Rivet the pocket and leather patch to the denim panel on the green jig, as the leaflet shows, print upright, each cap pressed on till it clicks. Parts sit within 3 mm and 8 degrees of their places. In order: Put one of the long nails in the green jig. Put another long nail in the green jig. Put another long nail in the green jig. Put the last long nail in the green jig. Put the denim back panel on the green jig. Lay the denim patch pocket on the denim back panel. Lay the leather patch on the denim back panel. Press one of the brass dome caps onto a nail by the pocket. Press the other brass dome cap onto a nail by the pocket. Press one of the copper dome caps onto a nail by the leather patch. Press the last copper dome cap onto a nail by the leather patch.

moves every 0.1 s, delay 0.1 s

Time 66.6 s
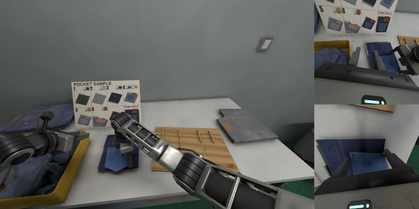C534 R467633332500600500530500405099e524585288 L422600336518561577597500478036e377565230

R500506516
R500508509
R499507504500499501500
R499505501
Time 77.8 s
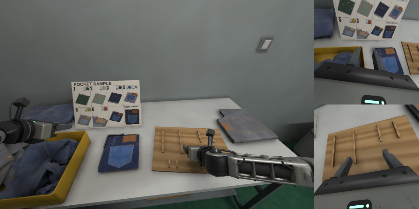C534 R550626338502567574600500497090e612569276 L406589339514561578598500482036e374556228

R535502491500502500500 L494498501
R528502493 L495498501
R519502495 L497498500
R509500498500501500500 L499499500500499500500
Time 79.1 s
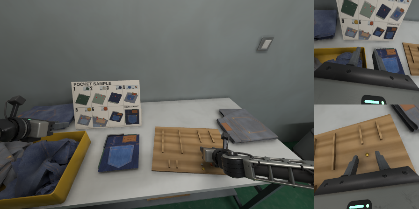C534 R565634342504567574600500494050e618563269 L403588339513561578599500483036e374555227

R500510511
R500505505
hold
hold
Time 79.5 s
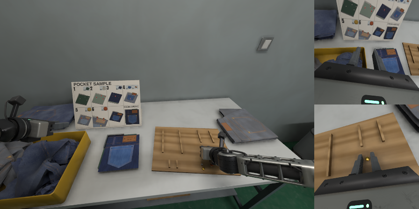C534 R565638346504567574600500494022e616566271 L403588339513561578599500483036e374555227

R500500500
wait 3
R500500500500500500488
hold
hold
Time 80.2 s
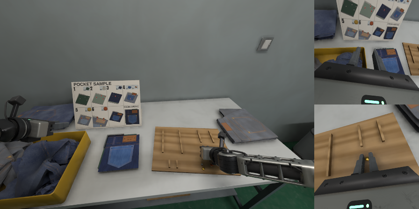C534 R565638346504567574600500494012e616566271 L403588339513561578599500483036e374555227

hold
R497492500
R493478500
R481474499500496500500
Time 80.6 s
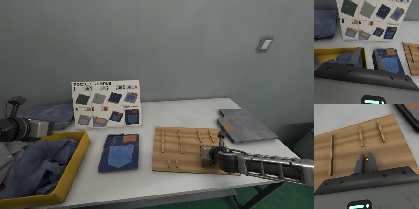C534 R564635346504567574600500494012e616565271 L403588339513561578599500483036e374555227

R463481498500491500500
R450488498500488500500e487508517
R446491498500487500500
R445492497500486500500
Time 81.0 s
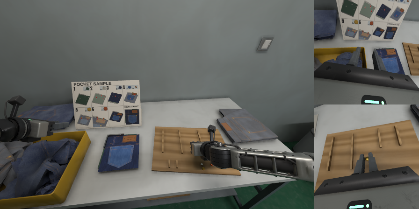C534 R547627345494567574600500508012e614565276 L403588339513561578599500483036e374555227

R444494496500487500500
R444494497500487500500
R444496497500487500500
R444498496500487500500
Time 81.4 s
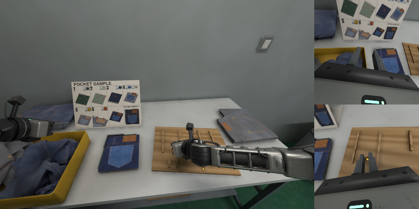C534 R522624344479567571596500528012e603572284 L403588339513561578599500483036e374555227

R444499496500487500500
R444499496500487501500
R445500496500487501500
R447501495500487500500
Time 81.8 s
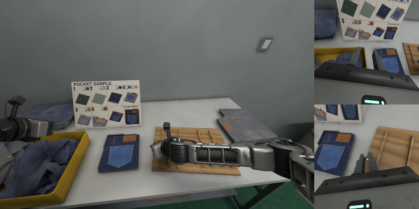C534 R498624342465567566589500547012e589577293 L403588339513561578599500483036e374555227

R452501496500488500500
R459501497500490501500
R467501497500493501500
R479501498500495500500
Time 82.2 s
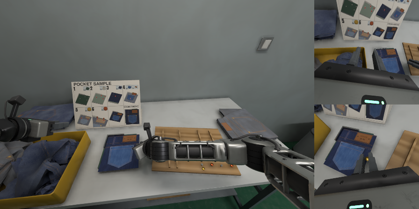C534 R477625341455567559580500561012e575578298 L403588339513561578599500483036e374555227

R491500499
hold
hold
hold
R494507508
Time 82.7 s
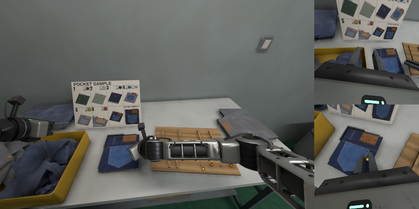C534 R474625340453567558578500563012e570578300 L403588339513561578599500483036e374555227

R487513517
R485515518
R487513516
R491512510
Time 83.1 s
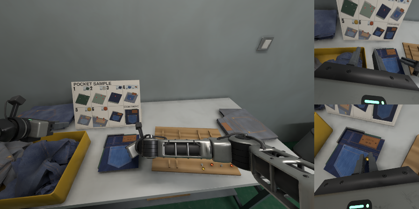C534 R469629346453567558578500563012e565579300 L403588339513561578599500483036e374555227

R495511505
R499509502
R500506501
R500505500
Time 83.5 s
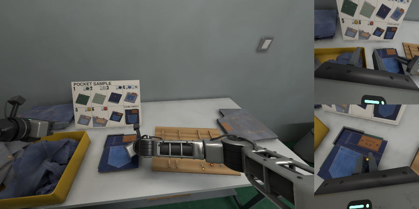C534 R467634349453567558578500563012e560580300 L403588339513561578599500483036e374555227

R500504499
hold
hold
R501503500499500500494
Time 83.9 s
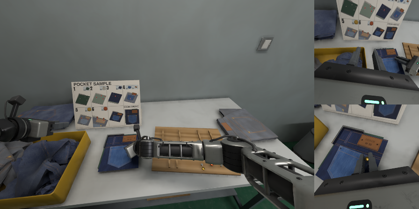C534 R466635349453566558578500563012e560581299 L403588339513561578599500483036e374555227

R501503500499500500494
R501502500500500499494
hold
R501503500
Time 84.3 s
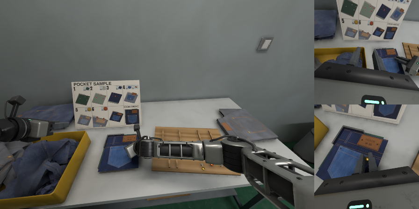C534 R466635349453566558578500563012e560581300 L403588339513561578599500483036e374555227

R501505499
R501508499
R502511499
R502514498
